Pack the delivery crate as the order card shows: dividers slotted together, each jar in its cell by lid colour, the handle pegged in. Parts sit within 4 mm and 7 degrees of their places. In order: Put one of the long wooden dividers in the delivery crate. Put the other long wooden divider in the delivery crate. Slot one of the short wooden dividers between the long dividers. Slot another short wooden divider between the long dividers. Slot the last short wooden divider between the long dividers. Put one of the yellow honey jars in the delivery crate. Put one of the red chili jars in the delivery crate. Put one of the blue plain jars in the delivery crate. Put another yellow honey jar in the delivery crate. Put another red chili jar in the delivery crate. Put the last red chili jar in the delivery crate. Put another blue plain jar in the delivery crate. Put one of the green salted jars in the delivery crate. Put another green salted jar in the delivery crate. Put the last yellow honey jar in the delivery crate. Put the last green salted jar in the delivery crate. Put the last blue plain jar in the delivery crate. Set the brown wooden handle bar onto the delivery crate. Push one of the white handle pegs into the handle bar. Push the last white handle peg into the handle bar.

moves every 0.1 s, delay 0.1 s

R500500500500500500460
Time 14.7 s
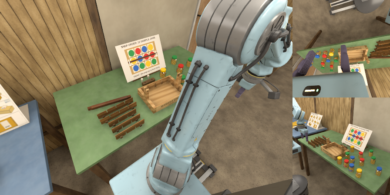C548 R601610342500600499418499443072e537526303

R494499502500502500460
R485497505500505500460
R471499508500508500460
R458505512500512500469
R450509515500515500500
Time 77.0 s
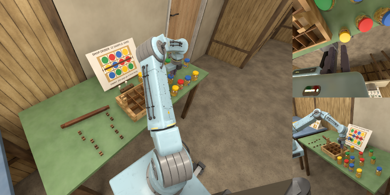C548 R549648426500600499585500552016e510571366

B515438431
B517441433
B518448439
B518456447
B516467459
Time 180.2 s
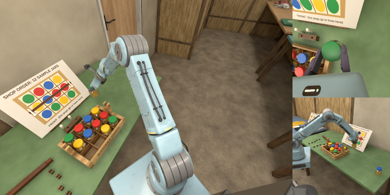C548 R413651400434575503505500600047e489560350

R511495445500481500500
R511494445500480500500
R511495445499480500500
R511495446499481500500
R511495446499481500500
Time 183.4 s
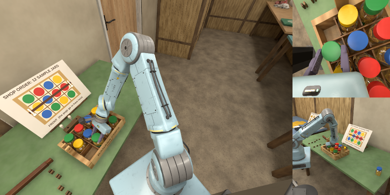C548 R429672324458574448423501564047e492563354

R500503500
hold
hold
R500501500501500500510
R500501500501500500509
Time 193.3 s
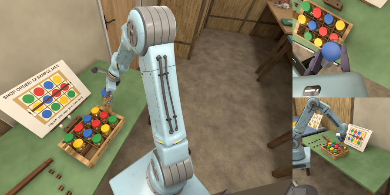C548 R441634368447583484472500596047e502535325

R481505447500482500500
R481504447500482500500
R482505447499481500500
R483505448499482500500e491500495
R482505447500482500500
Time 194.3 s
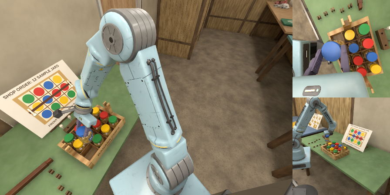C548 R423640315468583454418501558047e490535319

R496524489
R499522496
R500513499
R500505500
hold
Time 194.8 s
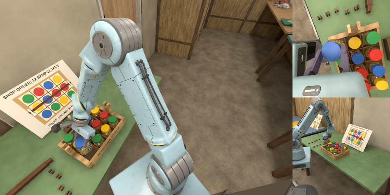C548 R421650308470583453416501554047e482541324

hold
hold
hold
hold
R500508501
R501516501500499500500
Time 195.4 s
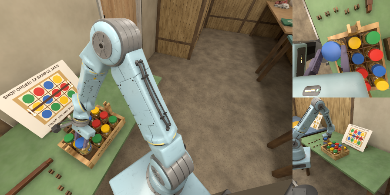C548 R421652308470583453416501554047e482542325

R501520501
R501519500
R500516500
R500514500
R500517500
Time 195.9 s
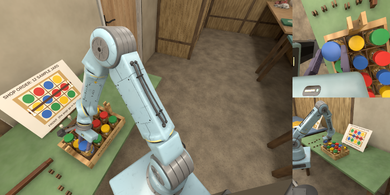C548 R421662308471583452415501553047e478549332

R500521500
R500522500
R501520500
R500514500
R500509500
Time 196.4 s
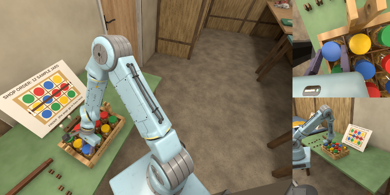C548 R421672308471583452415501553047e474557339

hold
hold
R500501500500500500510
hold
hold
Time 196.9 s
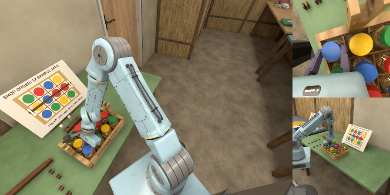C548 R421673308471583452415501553055e474558340

hold
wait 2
R499499501
R498496501
R498485501
R499473500
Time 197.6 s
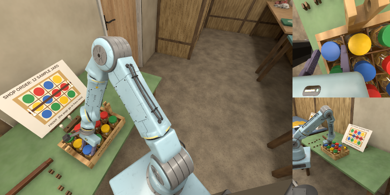C548 R421670309471583452415501553057e474556337

R496461499
R490455497501500499479e512469468
R478461494505501497500e500476463
R466472491508501494500e484484456
R456486487511502492500e472496460
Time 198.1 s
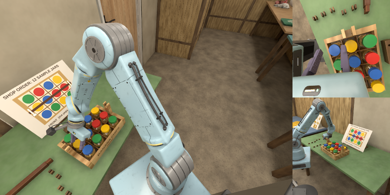C548 R412651307475587458416502554038e475542318

R451497486512502492500e465508470
R451508488512502492500e459517472
R451517488512502492500
R454525487511502493500
R457530488511502494500
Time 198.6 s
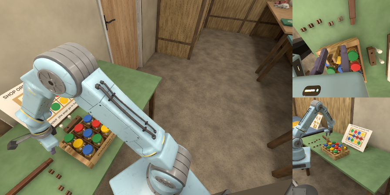C548 R388654300486596477418502557036e458548305

R461534490510502494500
R462536490509501494500
R464536491509501494500
R467534491508501495500
R477530494506501497500
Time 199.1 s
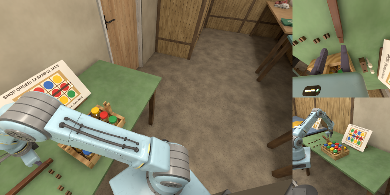C548 R365673294499600497420501560036e432575287

R489526498503501498500
R497516500
R499507500
R500502500
hold
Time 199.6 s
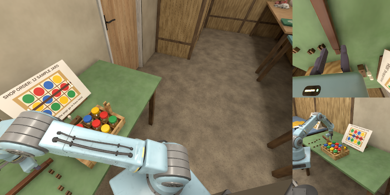C548 R362681294500600499420501560036e428582284

hold
hold
hold
R494501492
R488503483
R483505473
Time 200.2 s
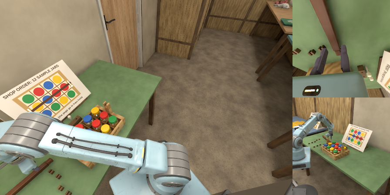C548 R360681291500600499420501560036e428583284

R480506467501500500500
R478506465
R478507466
R483510474
R490514483
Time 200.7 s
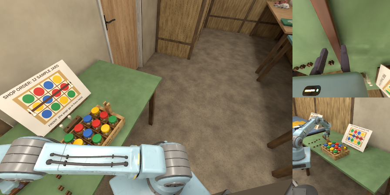C548 R349685273501600500420500560036e422599272

R495517493
R498517498
R500512500
R500506500
R500503500
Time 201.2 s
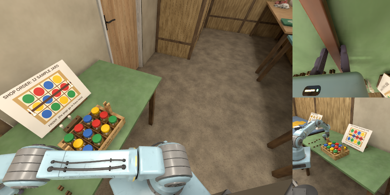C548 R348692271500600500420500560036e421605271

hold
R500500500500500500479
hold
hold
hold
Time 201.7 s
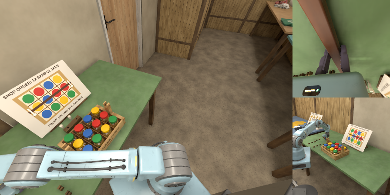C548 R348693271500600500420500560024e421606271

hold
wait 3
R500488500
R501474501
R505461504
R511457510
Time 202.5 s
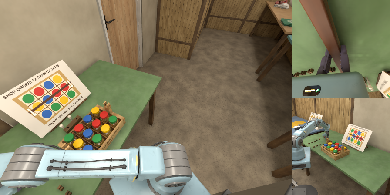C548 R348687271500600500420500560023e422601271

R520460519499498498500e515454514
R529469525498497497500e516455521
R535477531497498497500
R537481532497498497500
R538484534498498497500
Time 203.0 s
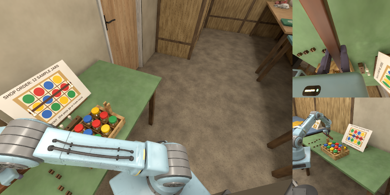C548 R362668284503600497418504558023e432574281

R538484534498497497500
R538484533498497497500
R537485533498498497500
R538485534497498497500
R538484534497498497500
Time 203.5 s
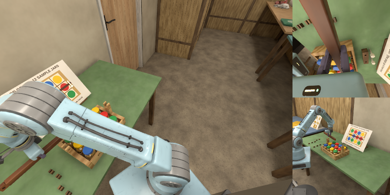C548 R381660300508600494416510554023e441561290

R538484534498498497500
R538484534498498497500
R537485534498498497500
R537485534498497497500
R538484534498497497500
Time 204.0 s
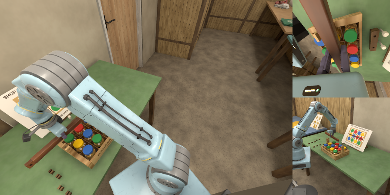C548 R401652318513599490415516550023e454550301

R538485533497498497500
R534490531498498497500
R528497526498498497500
R517508515
R507516506
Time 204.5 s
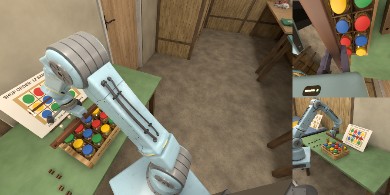C548 R420646335518597486413522545023e465544309

R501513502
R500505501
hold
hold
hold
hold
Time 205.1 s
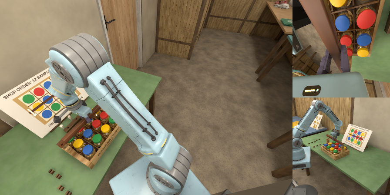C548 R422651337518597486413523544023e463546311

hold
R500505499e500502504
R500510499
R500510499
R500507499
R499505500
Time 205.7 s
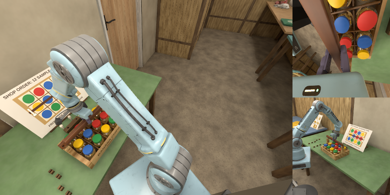C548 R422654336518597486413523544023e462548313

R498503501500499500500
R497501501499498500500
R498500501
R501501503
R503501504
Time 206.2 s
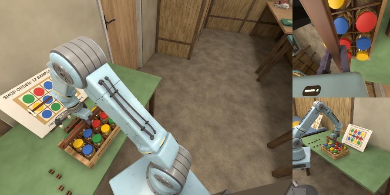C548 R421655337519597485413524543023e461549313

R503501504
R502501503501500500500
R501502502502500499500
R501503502503500499500
R500503502502501499500
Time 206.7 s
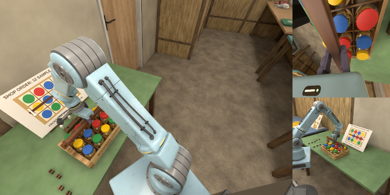C548 R422656338520597487413523544023e461549313

R499502502
R499502502501502499500
R499502502502501500500
R499502501503501504500
R499503500505500508500
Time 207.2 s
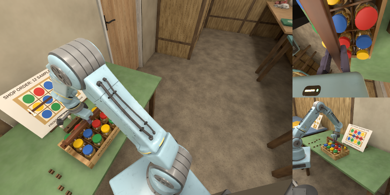C548 R421657338518598490414521546023e460549312

R499504499506500511500
R499504499506499511500
R500506499505499508500
R500508499503500506500
R500508500
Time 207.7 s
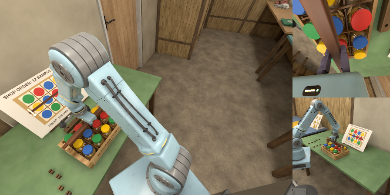C548 R421660338501600499412502547023e464546311

R500507500
R499505499
hold
hold
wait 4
R500502500500500500510
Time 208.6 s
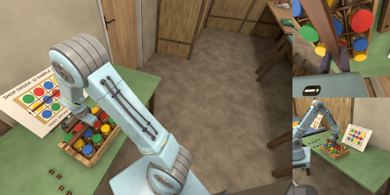C548 R421662338501600499412501547023e463546311

hold
hold
hold
hold
hold
R499498500
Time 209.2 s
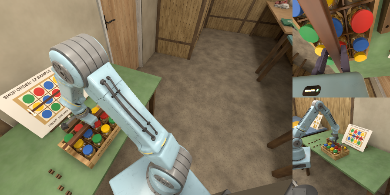C548 R421663338501600499412501547033e463547311

R498495501
R498485501
R497475501501500500495
R490470505502497500500
R480471510505493499500
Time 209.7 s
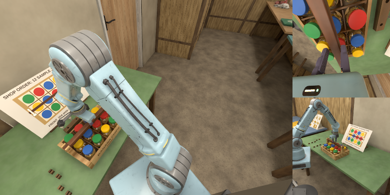C548 R419653339500600501411500545029e466543308

R470487515510488498500
R462504518515482498500
R457515521516480498500
R454518523517479498500
R452520523517480498500
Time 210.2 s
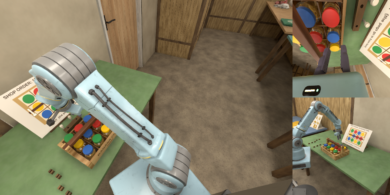C548 R401653348500597523402496518028e457549305

R453520522516480498500
R457520521516480498500
R461521518516481499500
R471525513511487500500
R482527508505494500500
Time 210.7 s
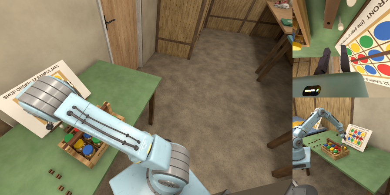C548 R377665360491587549402500481028e437571301

R491527505502497500500
R497523501
R500514500
R500506500
R500502500
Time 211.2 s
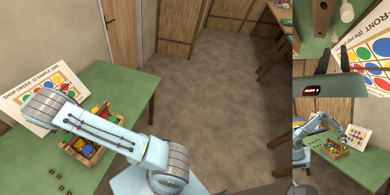C548 R374675361489586550402501478028e433578301

hold
hold
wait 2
R502506502500501500500
R503513503
R502515502
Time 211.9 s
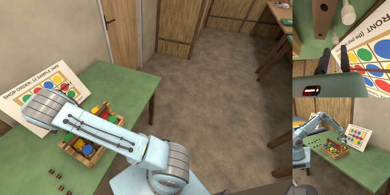C548 R375677361490586550402501479028e432580301

R501513501
R501509500e499505503
R501504500
hold
hold
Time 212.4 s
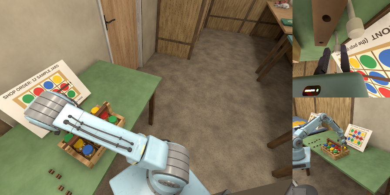C548 R376681362490586550402501479028e431582302

R500500500500500500472
hold
hold
hold
hold
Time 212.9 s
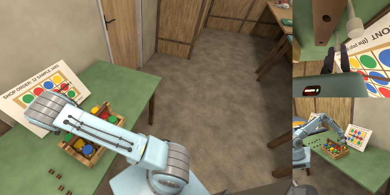C548 R376681362490586550402501479017e431582302

hold
hold
Re497502491
Re494505486
Re494505486
Re495505487
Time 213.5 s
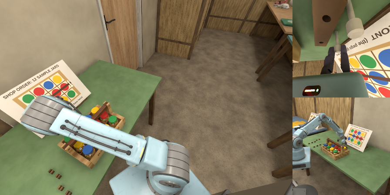C548 R376681362490586550402500479017e430583299

Re495505488
Re496505488
Re496505488
Re496506489
Re496506489
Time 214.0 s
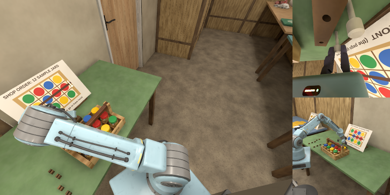C548 R376681362490586550402500479017e428586292

Re496507489
Re496507489
R500492500
R500479500
R502465498
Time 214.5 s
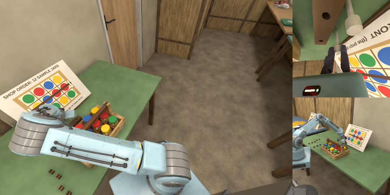C548 R376679362490586550402500479017e426588287

R504455493
R508457486500502505500
R511465479500506513500
R515474472501510520500
R519481465501512525500
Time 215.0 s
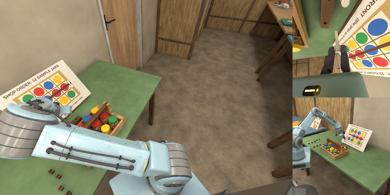C548 R381657353479583552402483487017e436567277

R522484460500513527500
R523485459500513526500
R523487459500512526500
R524489458500512527500
R525490459501513527500
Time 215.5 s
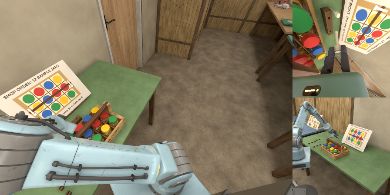C548 R393649330454565560423437509017e450552260

R525492458501513527500
R525493459501512526500
R525495459500512526500
R525497458500512526500
R526499458501513527500e512525440
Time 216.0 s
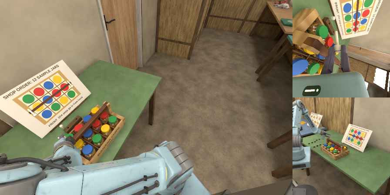C548 R408646307443538573467408522017e457553239

R524500462501513527500e514531437
R522500464501513527500e513530447
R518506472501510521500e505524467
R514516479500506513500e498523479
R508522486500503506500e493524486
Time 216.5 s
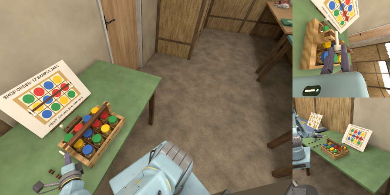C548 R419648290447515584511403523017e462567216

R504524492
R501519498
R500510500
hold
hold
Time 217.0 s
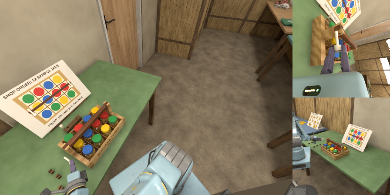C548 R420655289448514584512404523017e459575213

hold
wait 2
R502502509
R505504518
R505505521500499500500
R505503518
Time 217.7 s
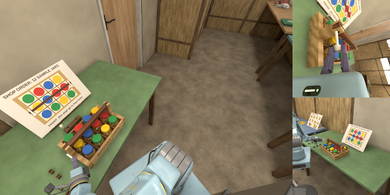C548 R421657294448514584512404523017e455577214

R502502512
R498501505
R496500502
R495500502
R495500502
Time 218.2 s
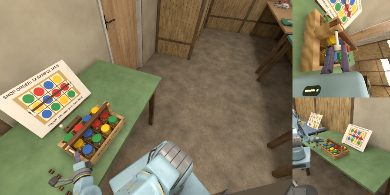C548 R421657298447514584512404523017e453578216

R494500503
R493500504
R493500504
R496500502
hold
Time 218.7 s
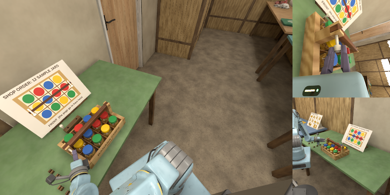C548 R418657300447514584512404523017e451578218

hold
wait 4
R495500503501500500500
R490499505
R488500506
R489500506
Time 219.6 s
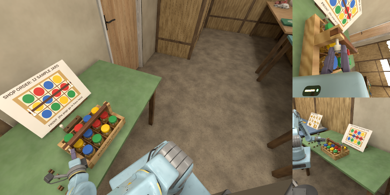C548 R415657301447513584512403523017e450579219

R491500505
R493500503
R496500502
hold
hold
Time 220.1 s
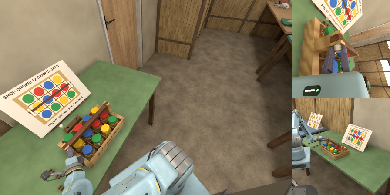C548 R411657303447513584512403523017e448579222

hold
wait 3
R498500501500500500510
hold
hold
hold
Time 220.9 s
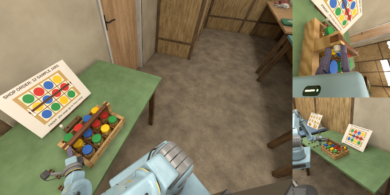C548 R411657303447513584512403523026e448579222

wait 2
R499499501
R500498501
R503498499
R507499497
R511500494
